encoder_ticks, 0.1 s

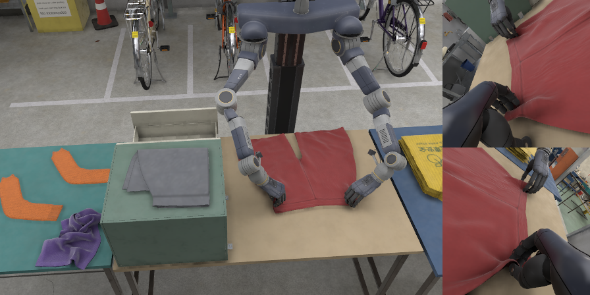R joints 25 69 -96 33 122 -59 -83, 618 -166 825, 0 0 -100, 25 97 0, 0, tips 15 44 122, 22 58 126, 5 57 125, -13 52 121, -27 54 109. L joints 20 61 -56 22 91 -69 -89, 632 180 816, 1 -6 -100, -28 96 -6, 57, tips 15 -9 123, 21 -82 125, 4 -81 125, -12 -80 122, -28 -82 110. Torso joints 620. Base. Camera 1637 -423 2181, -70 3 -71, 6 100 -2
2335,2837,958,2424,3441,1378,1105,0,15,44,122,22,58,126,5,57,125,-13,52,121,-27,54,109,2274,2744,1407,2294,3088,1266,1033,57,15,-9,123,21,-82,125,4,-81,125,-12,-80,122,-28,-82,110,620,0,0,2048

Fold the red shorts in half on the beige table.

2334,2837,958,2423,3441,1377,1105,0,17,58,116,21,46,121,5,52,123,-13,52,121,-27,54,109,2273,2745,1409,2290,3088,1266,1030,56,15,-9,125,21,-80,125,4,-80,125,-12,-81,122,-28,-82,110,619,0,0,2048
